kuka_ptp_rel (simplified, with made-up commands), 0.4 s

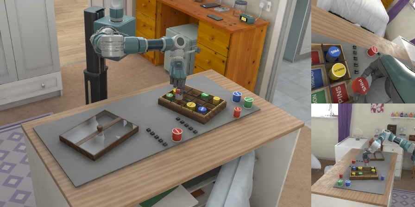R joints 118 48 -112 108 -106 98 -68, 547 -215 1067, 0 -1 -100, 53 -85 0, 20, tips 16 23 124, 15 70 125, 6 45 62, -10 43 56, -22 41 51. Torso joints 679. Base. Camera 1087 -1646 1913, -36 78 -52, 90 44 4

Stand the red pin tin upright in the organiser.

PTP_REL {A1 -1.12, A2 -1.86, A3 0.17, A4 -0.44, A5 0.01, A6 -0.15, A7 1.69}
GRIP(4.3)
